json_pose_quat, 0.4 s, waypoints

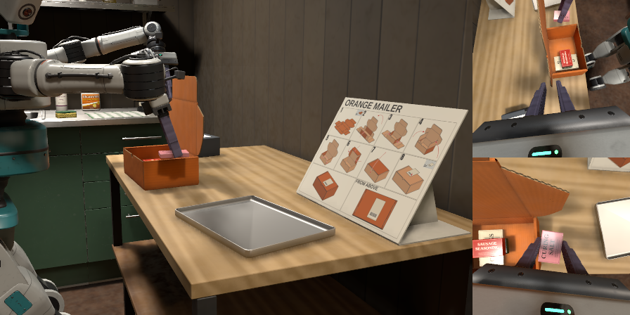R 446 -221 936, 30 -10 -95, -31 -95 1, 54. L 574 133 1065, -6 -47 -88, -99 11 1, 27. Base. Camera -113 -1413 1169, 53 83 -19, 84 -54 0
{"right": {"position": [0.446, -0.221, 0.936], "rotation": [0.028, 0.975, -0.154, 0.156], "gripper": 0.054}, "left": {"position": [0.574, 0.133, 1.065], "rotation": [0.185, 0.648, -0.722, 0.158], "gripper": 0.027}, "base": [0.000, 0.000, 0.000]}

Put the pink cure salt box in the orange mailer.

{"right": {"position": [0.458, -0.129, 0.931], "rotation": [0.012, 0.986, -0.067, 0.154], "gripper": 0.045}}
